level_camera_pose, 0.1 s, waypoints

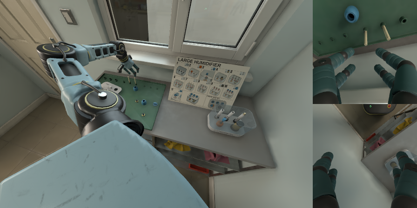R 424 270 -13, 0 100 0, -59 0 81, 112, tips 19 -66 131, 19 66 131, -19 66 131, -19 -66 131. L -173 471 670, 21 93 31, -84 0 55, 38, tips 19 27 131, 19 -27 131, -19 -27 131, -19 27 131. Base. Head 54 52. Camera 604, 0 79 61, 100 0 0
R606567247500600500441500581112t500500500i500500500m500500500r500500500 L457618418521593531416500555038t500500500i500500500m500500500r500500500 B500500500 E500500

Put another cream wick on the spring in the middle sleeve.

L458620419521593531417501556029t500495500i500505500m500505500r500495500 E499500
